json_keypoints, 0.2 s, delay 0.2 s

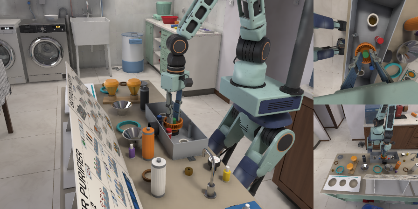R 394 55 894, 1 1 -100, 89 46 1, 27. Base. Camera 754 910 1361, -29 -86 -41, -95 31 2
{"arm": {"points": [393.0, 54.4, 1013.6, 372.9, 44.7, 893.4, 414.4, 65.9, 893.8]}, "base": [0.0, 0.0, 0.000]}

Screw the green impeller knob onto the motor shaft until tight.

{"arm": {"points": [393.3, 54.8, 1014.0, 380.8, 47.5, 893.9, 406.7, 63.9, 894.1]}, "base": [-0.1, 0.1, 0.000]}
